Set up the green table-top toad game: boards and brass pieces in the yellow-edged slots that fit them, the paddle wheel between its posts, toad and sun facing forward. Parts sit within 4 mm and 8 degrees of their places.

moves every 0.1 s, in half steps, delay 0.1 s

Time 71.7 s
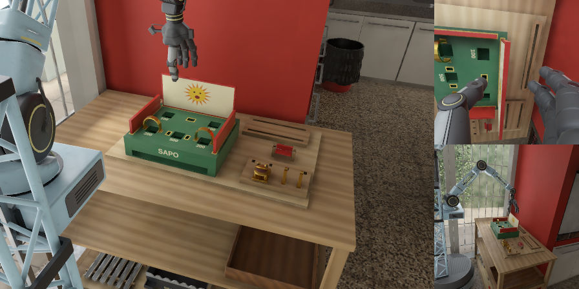C534 R471632565508599509531489594097t500440683i530585680m500561684r470585680e413502475

Rt500484495i500516489r500516489
Rt500491497i500512491r500513490
Rt500495498i500510492
Rt500499499m500499500
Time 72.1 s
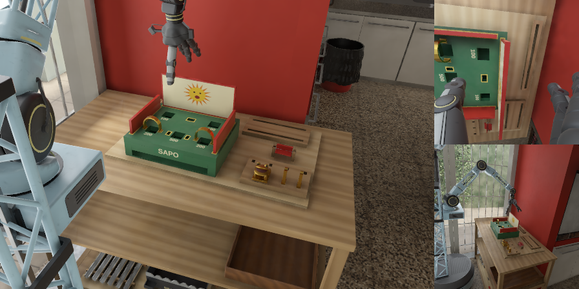C534 R471632565508599509531489594152t500408676i530621660m500590678r470622660e413502475

R501490498t500504500m500496500
R505476496t500508500m500492500
R516464484t500510500m500490500
R532460467t500510500m500490500
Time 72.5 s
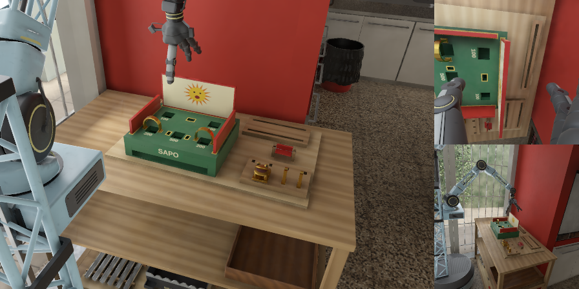C534 R472629565508599509531489595148t500413677i530624657m500584678r470623659e413500473

R552470446499500502500t500509499m500490499
R570482431t500508499m500489499
R579498422t500507499m500489500
R580506421499502502500t500506499m500489500
